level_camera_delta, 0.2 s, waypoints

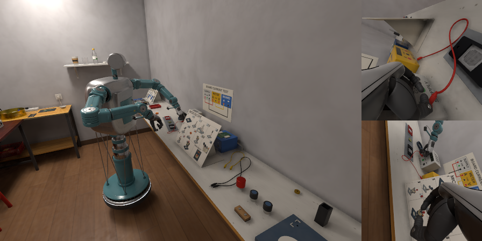R -167 494 1105, 30 94 -16, 46 0 89, 8, tips 17 30 107, 18 63 108, 6 44 74. L -4 633 1656, 30 94 14, -41 0 91, 2, tips 19 -34 106, 19 -57 108, 7 -44 63. Base. Camera 698, -1 36 93, 100 4 0

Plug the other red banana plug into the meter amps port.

R500501500500500500499t500500499i500500500m500500499 L497465478496500507508t499504501i499493500m500500506 B500500500
